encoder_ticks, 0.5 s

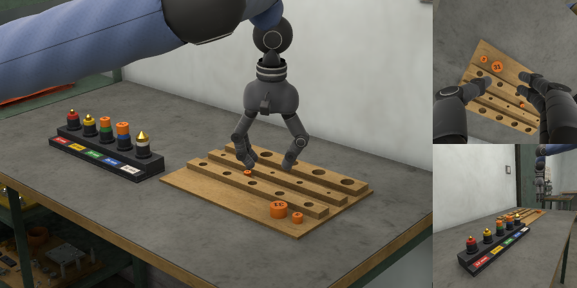R joints 128 57 -129 109 -78 19 12, 695 -445 133, -2 4 -100, -57 82 4, 52, tips 0 -38 176, 15 37 178, -15 37 178. Torso joints 623. Camera -223 -1445 751, 57 72 -39, 78 -63 -4
3506,2700,582,3284,1166,2261,2183,52,0,-38,176,15,37,178,-15,37,178,623

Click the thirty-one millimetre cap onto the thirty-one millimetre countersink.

3462,2715,559,3270,1207,2213,2142,53,0,-38,176,15,37,178,-15,37,178,623
